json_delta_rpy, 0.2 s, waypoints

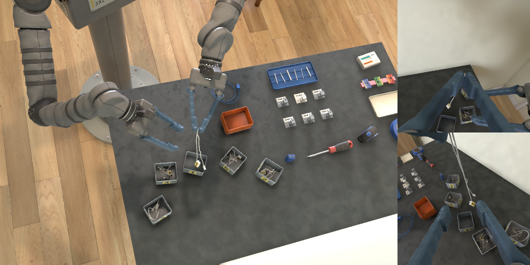R 650 -122 1108, 64 50 -59, 61 -79 0, 50. L 694 -78 1226, 61 -64 -47, -72 -69 0, 0. Camera 941 -390 2226, -22 28 -93, 60 80 10

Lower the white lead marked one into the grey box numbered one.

{"right": {"position": {"x": 0.1, "y": -0.1, "z": 0.0}}, "left": {"position": {"x": 0.0, "y": 0.1, "z": 0.0}}}
